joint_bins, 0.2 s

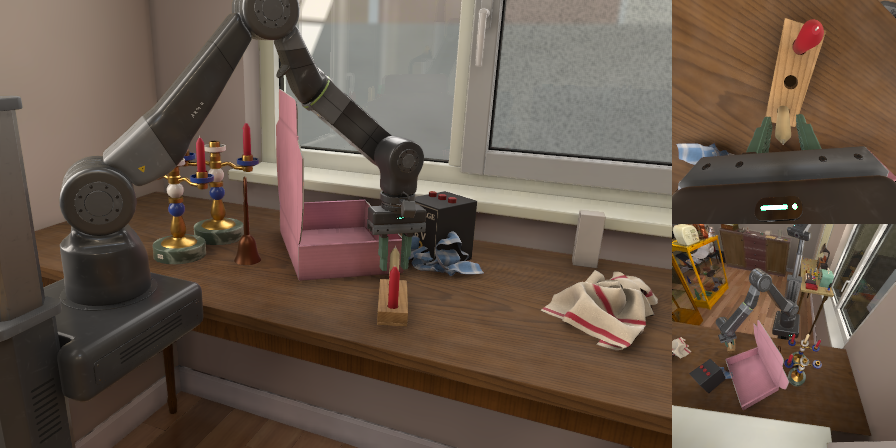R joints 43 51 78 0 51 -80, 417 -426 935, 0 0 -100, -60 80 0, 35. Torso joints 535. Base. Camera -624 -757 1373, 87 39 -31, 41 -91 2

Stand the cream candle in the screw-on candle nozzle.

128 128 128 128 128 128 0 128 128 128 128
